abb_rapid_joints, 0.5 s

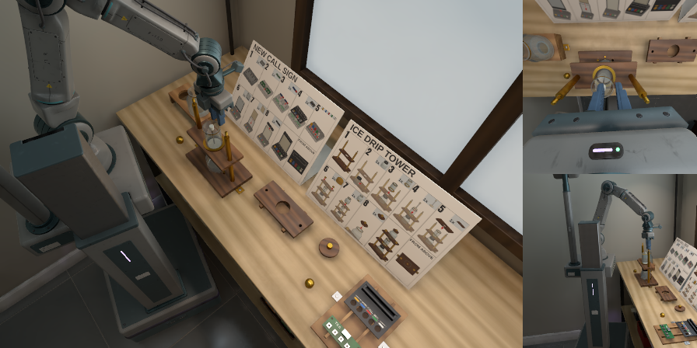R joints 69 14 -38 120 12 49 -43, -33 -394 261, 0 -2 -100, -95 -31 1, 20. Torso joints 569. Base. Camera -742 -202 1095, 49 -23 -84, -43 -90 -1
MoveAbsJ [69.4,13.8,-38.3,119.6,11.7,48.9,-42.5], vmax, fine, tool0;
g_MoveTo 20.3;
Set_torso [568.8];
Set_base [0.0,0.0,0.0];

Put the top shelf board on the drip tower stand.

MoveAbsJ [87.3,29.7,-29.0,101.3,17.9,52.9,-80.7], vmax, fine, tool0;
g_MoveTo 104.2;
